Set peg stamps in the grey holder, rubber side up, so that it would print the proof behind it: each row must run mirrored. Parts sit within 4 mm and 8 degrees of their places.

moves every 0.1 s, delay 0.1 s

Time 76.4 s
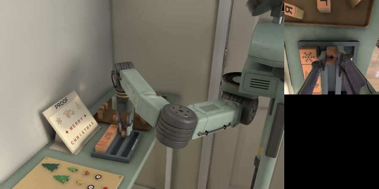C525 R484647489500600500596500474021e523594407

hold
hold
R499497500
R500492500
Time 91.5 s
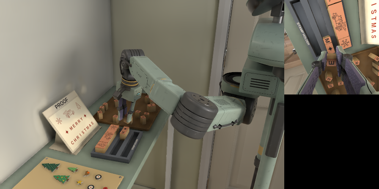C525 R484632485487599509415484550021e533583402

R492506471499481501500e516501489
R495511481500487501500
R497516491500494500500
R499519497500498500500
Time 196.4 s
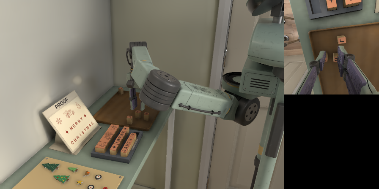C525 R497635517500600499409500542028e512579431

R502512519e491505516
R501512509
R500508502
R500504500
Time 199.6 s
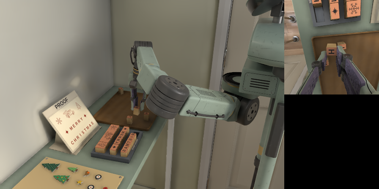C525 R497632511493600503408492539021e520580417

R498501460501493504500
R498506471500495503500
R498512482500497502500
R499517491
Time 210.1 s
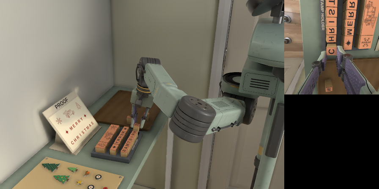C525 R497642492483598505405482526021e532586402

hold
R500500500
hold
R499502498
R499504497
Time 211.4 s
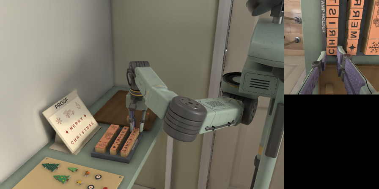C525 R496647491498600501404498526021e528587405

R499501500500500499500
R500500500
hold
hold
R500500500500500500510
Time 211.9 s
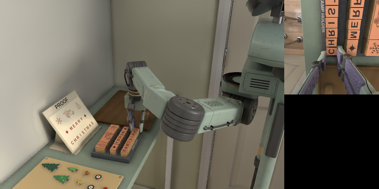C525 R496647491500600500404500526021e527588406

R500500500500500500507
hold
hold
R500497500
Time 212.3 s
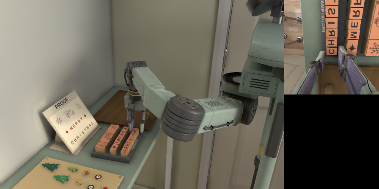C525 R496647491500600500404500526028e527588406

R500492500
R499484498
R498475496
R494468490500500500540
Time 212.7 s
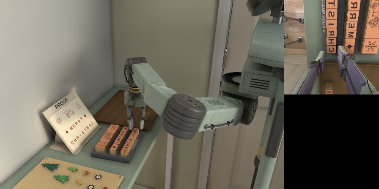C525 R495642490500600500404500526028e527586406

R488463482500500500540e510491495
R482461472500500500540e512493493
R476462462499500499540e514493491
R475464459499500499540e513493493
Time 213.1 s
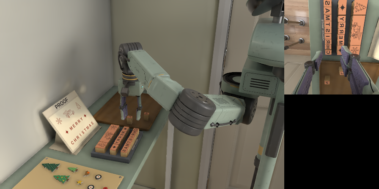C525 R489625481500600500404500527047e532582404

R478470464500500500538
R482478472
R488486482
R494494491
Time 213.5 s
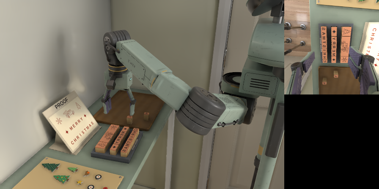C525 R480613467500600501404500526083e537579401

hold
hold
hold
R500500500
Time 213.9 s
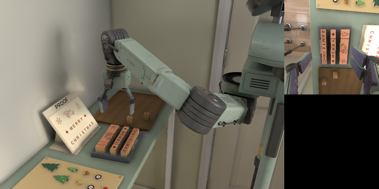C525 R480613465500600500404500526090e537579401

hold
hold
hold
hold
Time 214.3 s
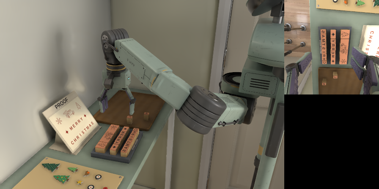C525 R480613465500600500404500526090e537579401

hold
hold
hold
hold
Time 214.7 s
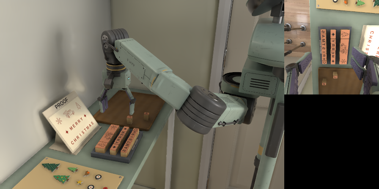C525 R480613465500600500404500526090e537579401

done
